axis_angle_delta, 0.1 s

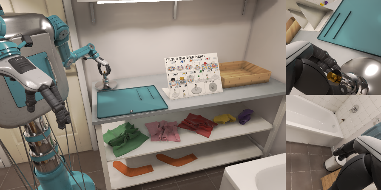R 524 -216 1229, 0 0 -100, 100 0 0, 96, tips 15 -12 123, 21 106 124, 4 106 125. L -62 666 914, 1 0 -100, -96 -27 -1, 28, tips 16 -25 124, 24 -69 126, 6 -69 126. Base. Camera 898 -427 1465, -43 77 -47, 88 48 -3

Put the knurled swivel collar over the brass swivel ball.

right position: 0.0 0.0 0.0
left position: -0.1 0.1 -0.1; rotation: 0.01 0.97 -0.24 0.2; gripper: 3.3; thumb: 0.0 0.3 0.0; index: -0.1 -0.3 0.0; middle: 0.0 -0.3 0.0
base: 0.0 0.0 0.0
